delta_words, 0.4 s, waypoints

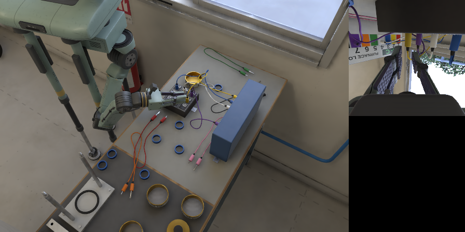R 1 970 780, 96 17 22, -23 3 97, 21. Base. Camera 1963, -2 82 57, 100 3 0

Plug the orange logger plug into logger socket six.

R left 19 up 70 near 30 tipnear 11 ccw 2 tipleft 11 B500500500
